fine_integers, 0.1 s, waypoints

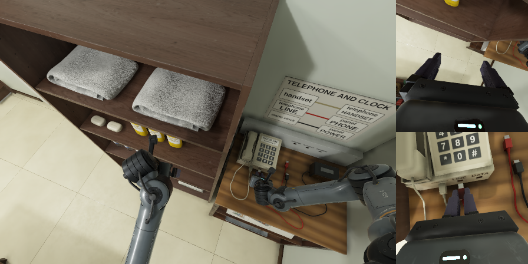R 309 -434 820, 42 -48 -77, -75 -66 0, 15. L 458 -19 1106, 15 -23 -96, -65 -76 8, 94. Base. Camera 218 -31 1773, 43 -23 -88, -47 -88 0
30906,-43391,82032,24811,-11158,8913,1469,45774,-1883,110610,27794,-10109,3312,9400,0,0,0

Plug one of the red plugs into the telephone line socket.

31703,-44304,82004,24808,-11163,8915,0,45775,-1888,110613,27793,-10110,3313,9400,-1,0,0
